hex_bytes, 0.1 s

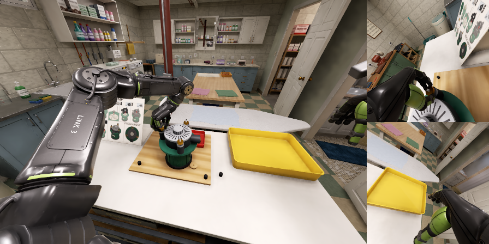R 469 215 289, 0 100 -1, 50 1 87, 96, tips 15 -12 123, 21 106 124, 4 106 125, -13 107 122, -28 104 102. L -104 345 477, -1 100 0, 94 1 33, 17, tips 17 -31 124, 24 -64 125, 6 -62 124, -10 -40 61, -21 -39 55. Base. Camera 1424, 0 55 84, 100 0 0

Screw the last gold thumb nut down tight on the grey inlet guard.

8008008008008008000008008008008008008008008008008008008008008008007FD7FC806801802A36FB18008008008008008008008008008008008007F88037EC800800800
